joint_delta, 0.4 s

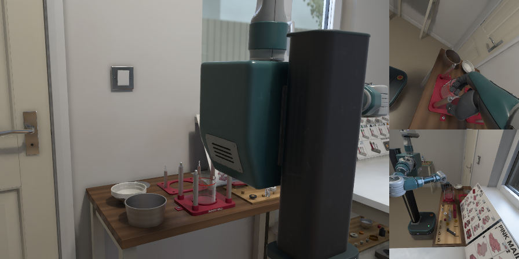R joints 67 78 -75 126 103 -54 -36, 390 -171 146, 1 1 -100, 25 97 1, 26, tips 15 26 124, 23 67 126, 6 67 125, -10 40 66, -22 40 59. Torso joints 672. Base. Camera -461 449 445, 86 -49 -18, -49 -87 2

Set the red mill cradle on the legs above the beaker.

R511501511504511484508499t500500500i500500500m500500500r500500500l501499501 B500500500
